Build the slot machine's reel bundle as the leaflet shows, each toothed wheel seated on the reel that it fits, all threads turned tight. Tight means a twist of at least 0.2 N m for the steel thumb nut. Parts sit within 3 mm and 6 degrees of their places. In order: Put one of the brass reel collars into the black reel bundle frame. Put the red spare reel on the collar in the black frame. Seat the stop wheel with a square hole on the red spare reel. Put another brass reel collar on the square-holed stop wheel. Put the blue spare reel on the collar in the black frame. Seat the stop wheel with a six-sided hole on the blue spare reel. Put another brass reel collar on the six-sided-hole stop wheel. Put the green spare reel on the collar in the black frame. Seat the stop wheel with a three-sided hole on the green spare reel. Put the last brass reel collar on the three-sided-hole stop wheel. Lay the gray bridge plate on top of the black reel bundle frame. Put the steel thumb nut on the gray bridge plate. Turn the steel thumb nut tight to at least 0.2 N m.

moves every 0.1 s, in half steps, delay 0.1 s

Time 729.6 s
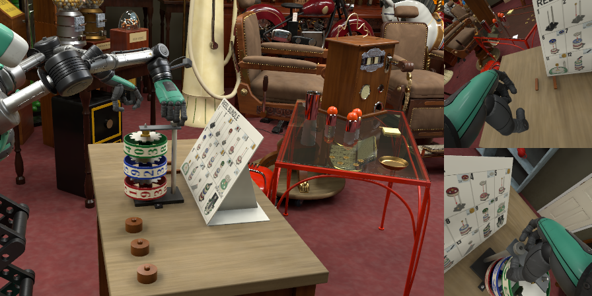C520 R471620626500600500557500418020t517522606i517571607m507544575r490540566l478539560e408573577 L426628675511599487426500433018t517477607i517430608m506457574r490459566l479461559e345589728

hold
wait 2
R500504494499486498500
R499508487499470498500
R500506489502448499500
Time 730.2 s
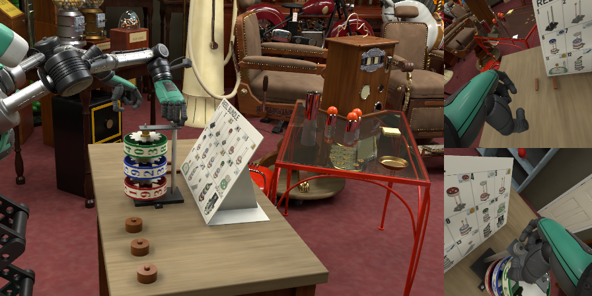C520 R472620625500600499562499421020t516523606i517571607m507544575r490540566l478539560e408571572 L426628675511598487426500433018t517477607i517430608m506457574r490459566l479461559e345589728

R500500496502434499500e498484425
R502498499500422500500
R502498499500418500500e498496419
R502498499500428500500
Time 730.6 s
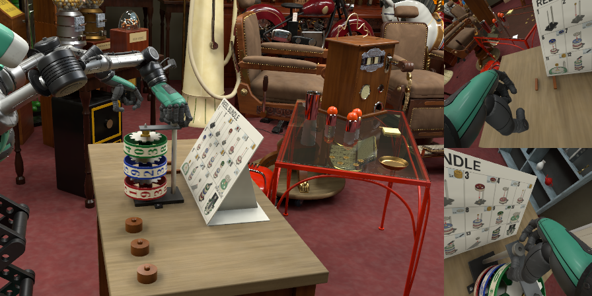C520 R472621624500600499591499459020t516523606i517571607m507544575r490540566l478539560e408569557 L426628675511599487426500433018t517477607i517430608m506457574r490459566l479461559e345589728

R502498499502444499500
R500500500502468499500
hold
hold
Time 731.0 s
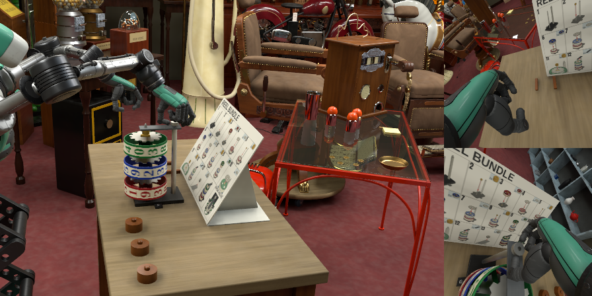C520 R472621624501600500600499491020t516523606i517571607m507544575r490540566l478539560e408571549 L426628675511599487426500433018t517477607i517430608m506457574r490459566l479461559e345589728

hold
R498500501501500502500t500501500i500499500
Rt501506499i501494498m500500498r500500499l500500498
Rt501504500i501495500m499500500r500500501l501500500
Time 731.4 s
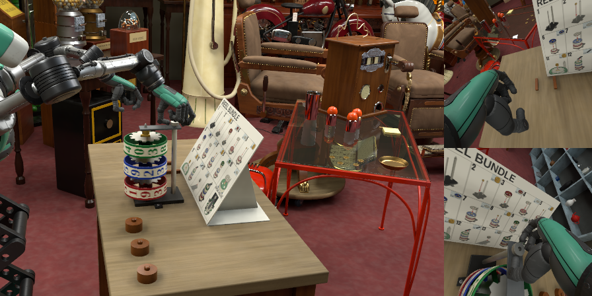C520 R472621625500600500600500491019t516523606i517570607m507544575r490540566l478539560e409571549 L426628675511599487426500433018t517477607i517430608m506457574r490459566l479461559e345589728

Rt501504501i501496501
Rt500497500i500497501m500500501r500500501l500500501
R500500500t500497500i500496500
Ri500495500
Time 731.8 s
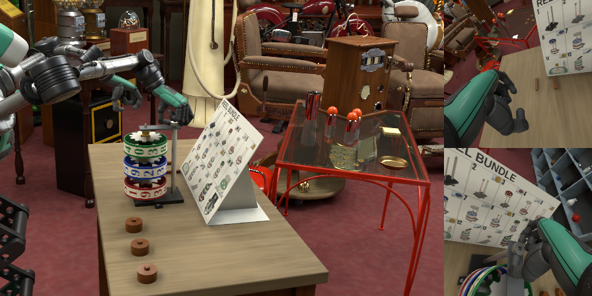C520 R472621625500600500600500491014t517525606i518565608m506544574r490540566l479539560e409571549 L426628675511599487426500433018t517477607i517430608m506457574r490459566l479461559e345589728

Ri500498500
Rt500509498i501493497m500500498r500500498l501500499
Rt501517494i503486491m500500497r500500497l501500497
Rt502523490i504481487m500500497r500500497
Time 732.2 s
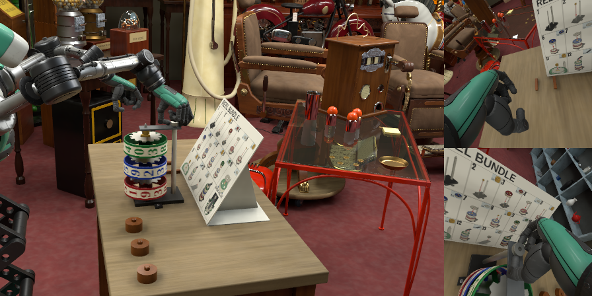C520 R472621625500600500600500491012t517526606i518562607m506544573r490540565l479539559e409571549 L426628675511599487426500433018t517477607i517430608m506457574r490459566l479461559e345589728

Rt502520491m500500497r500500497l501500497
Rt502521490i504479488m500500497r500500497l501500497
Rm500500497r500500497
Rm500500497r500500497l500500498
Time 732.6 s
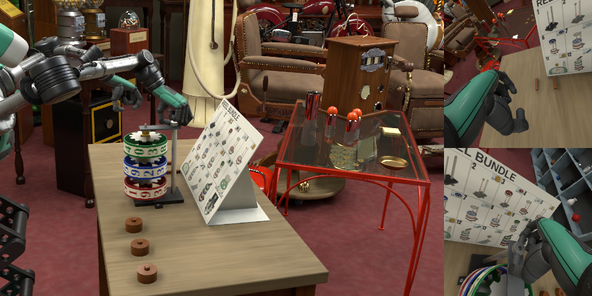C520 R472621625500600500600500491009t518529606i519562607m506544569r490540562l479539555e409571549 L426628675511599487426500433018t517477607i517430608m506457574r490459566l479461559e345589728

Rm500500497r500500497l500500498
R501500502500502500500
R501500502500508500500t502520489m500500497r500501498l500501498
R500500500500518500500
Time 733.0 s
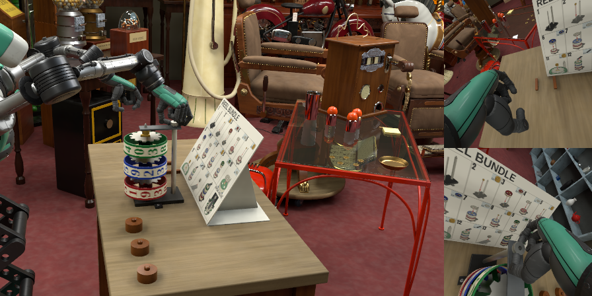C520 R472621625500600500599500490009t517529607i518562608m506544566r491540558l479539553e409571550 L426628675511599487426500433018t517477607i517430608m506457574r490459566l479461559e345589728

R500500500498526501500
R500500500498534501500m500501498r499501499l500501499e497490536
R500500500500536500500
R500500500500538500500
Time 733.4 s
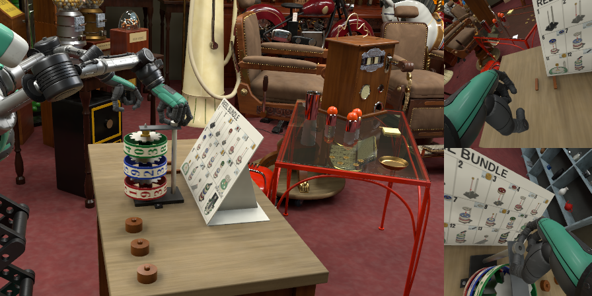C520 R472621625500600500596500471009t515530606i519562608m506544563r490541557l479541552e408569556 L426628675511599487426500433018t517477607i517430608m506457574r490459566l479461559e345589728

R499500498500538500500r500501499l500501499
R499500498498536501500
R499500498498528501500
R499500498500520500500t509519489r500501499
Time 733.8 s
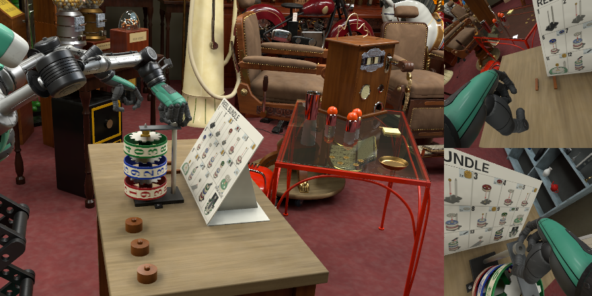C520 R472621625500600500586500449008t511530606i519562608m506545563r490542556l478542551e409570563 L426628675511599487426500433018t517477607i517430608m506457574r490459566l479461559e345589728

R499500496500514500500
R499498498500496500500
Rt511520488
hold
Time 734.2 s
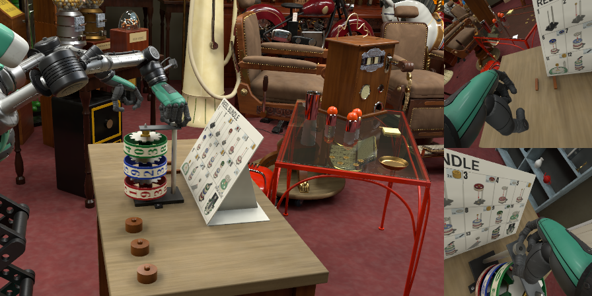C520 R472621625500600499584499446008t511530606i519562608m506545563r490543556l478542550e409570563 L426628675511598487426500433018t517477607i517430608m506457574r490459566l479461559e345589728

hold
hold
Rt506512495i501487494
Rt501501500i500498500
Rt500499500i500501500
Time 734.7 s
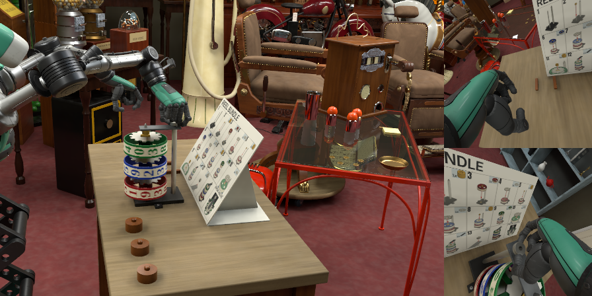C520 R471620625500600500585499447009t512530607i519563608m506545563r490543555l478542550e409570563 L426628675511599487426500433018t517477607i517430608m506457574r490459566l479461559e345589728

Rt500498499
Rt501498499i500501499
Rt501497499i500501499
Rt502493500i499508500m500499504r500499502l500499501
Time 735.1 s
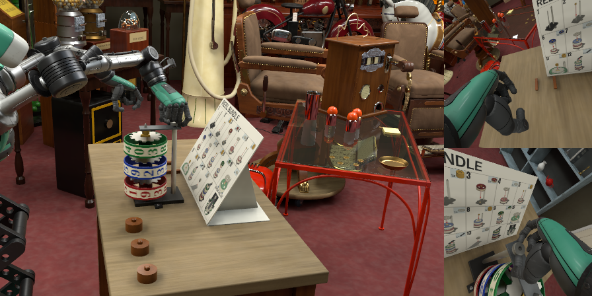C520 R472621625500600500584499446013t512527607i519565608m506545563r490543555l478542550e409570563 L426628675511599487426500433018t517477607i517430608m506457574r490459566l479461559e345589728

Rt504492500i498508500m500498507r500498506l501498505
Rt504496500i498505500m500499509r500499505l500498504
Rt503500500r500499507l501499506
Rt501502500m500501504l500499504
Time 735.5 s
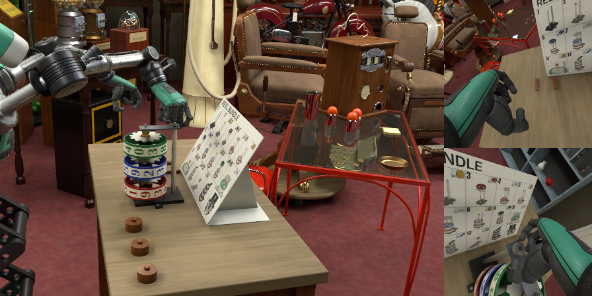C520 R472621625500600500584499446022t516521607i517572608m506543572r490541561l478540555e409570563 L426628675511599487426500433018t517477607i517430608m506457574r490459566l479461559e345589728

Rm500500502r500499504l501499504
Rm500500502r500500502l500500502
hold
R500494500t500495500i499505500l500500501
R500480500t500495500
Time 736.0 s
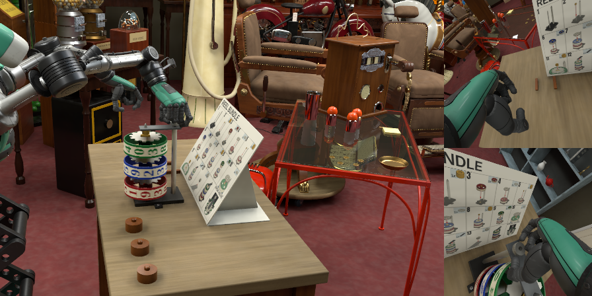C520 R472621625500600500584500446021t516522607i517572608m506543574r490540566l478539559e409570563 L426628675511599487426500433018t517477607i517430608m506457574r490459566l479461559e345589728

R500462496
R506444487502500499500
R516442464504500499500
R530458434507500495500e491488445
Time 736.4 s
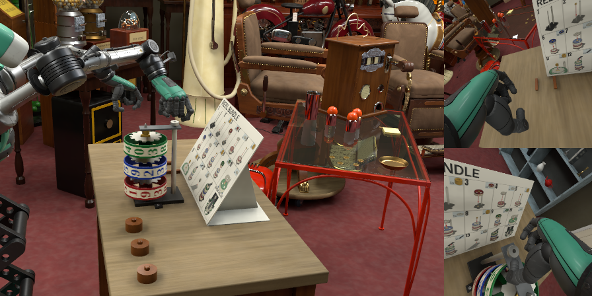C520 R472612623501600500584500446028t516517607i516577608m506544574r490540566l479539560e407568561 L426628675511599487426500433018t517477607i517430608m506457574r490459566l479461559e345589728

R540474411510500494500e491494424
R544482401510500494500e491502418
R544482401510500494500e490508422
R544482405510500494500
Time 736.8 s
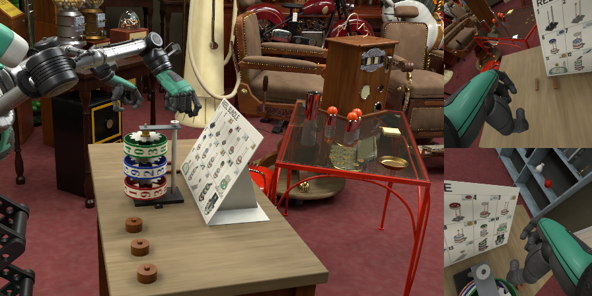C520 R481607606504600507585500447028t516517607i516577608m506544574r490540566l479539560e406567545 L426628675511599487426500433018t517477607i517430608m506457574r490459566l479461559e345589728

R541484413509500494500
R534486424507500495500
R526490440505500496500
R518492458505500496500
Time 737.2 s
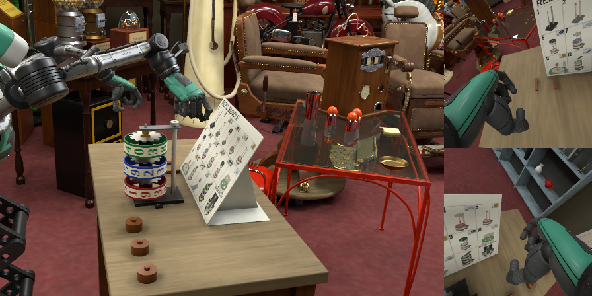C520 R489603589508599513585500447028t516517607i516577608m506544574r490540566l479539560e404571535 L426628675511599487426500433018t517477607i517430608m506457574r490459566l479461559e345589728

R512496476
R504496490
hold
hold
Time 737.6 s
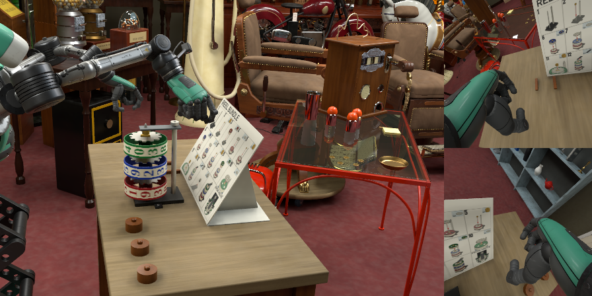C520 R491603585509599515585500447028t516517607i516577608m506544574r490540566l479539560e404572533 L426628675511599487426500433018t517477607i517430608m506457574r490459566l479461559e345589728

hold
hold
hold
hold
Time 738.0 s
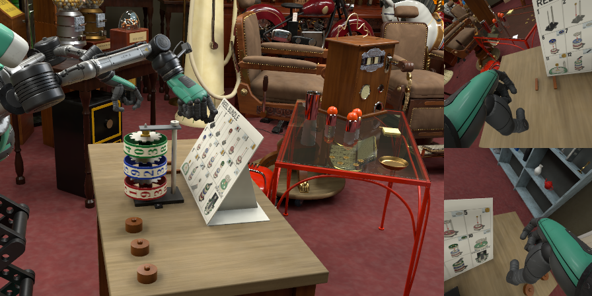C520 R491603585509599514585500447028t516517607i516577608m506544574r490540566l479539560e404572533 L426628675511599487426500433018t517477607i517430608m506457574r490459566l479461559e345589728

hold
R500500500
hold
hold
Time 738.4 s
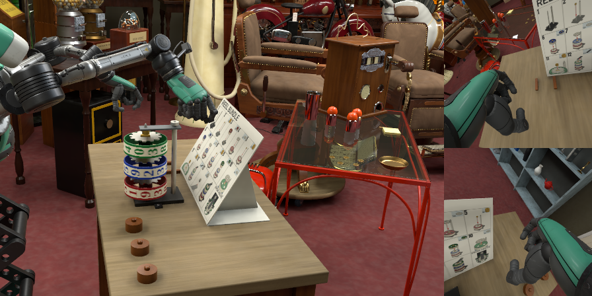C520 R491603585509599514585500447028t516517607i516577608m506544574r490540566l479539560e404572533 L426628675511599487426500433018t517477607i517430608m506457574r490459566l479461559e345589728

done
